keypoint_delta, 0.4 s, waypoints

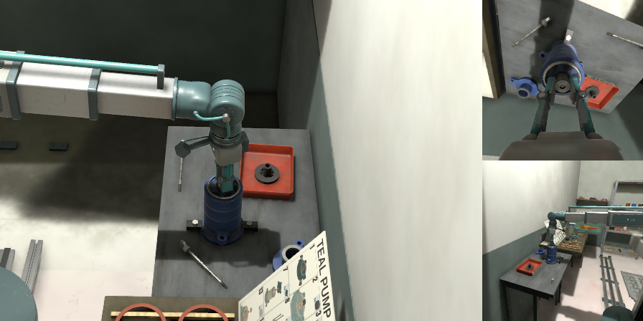R 8 1117 972, 0 100 0, -32 0 95, 25. Base. Camera 1252, 3 73 68, 100 -4 0

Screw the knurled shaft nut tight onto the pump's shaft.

R501500500485500522514500478 B500499500
